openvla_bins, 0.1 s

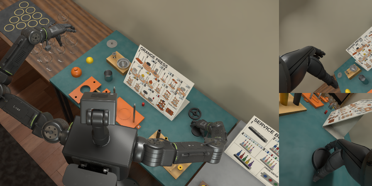R 357 231 1765, -5 52 85, -64 -67 37, 81, tips 13 -11 103, 20 89 104, 6 90 105, -9 34 56, -18 33 50. L -363 -278 1442, 27 24 93, -68 73 1, 81, tips 13 10 103, 18 -89 104, 3 -90 105, -11 -90 102, -24 -88 86. Base. Camera 1622, 5 -52 -85

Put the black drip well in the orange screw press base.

128 128 127 128 127 127 255 128 131 129 128 122 129 128 124 128 128 128 128 128 128 128 128 128 128 128 128 128 255 128 128 128 128 128 128 128 128 128 128 128 128 128 128 128 128 128 128
